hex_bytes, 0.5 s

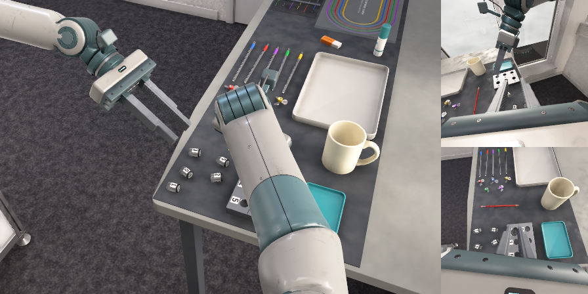R 77 637 569, 17 86 48, 83 14 -54, 18. L -83 582 577, 73 50 -47, -54 0 -84, 34. Camera 742, 0 74 68, 100 0 0

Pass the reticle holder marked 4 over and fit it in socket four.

7B58019737377FB780FFF7CD8037A48018007FFBBF
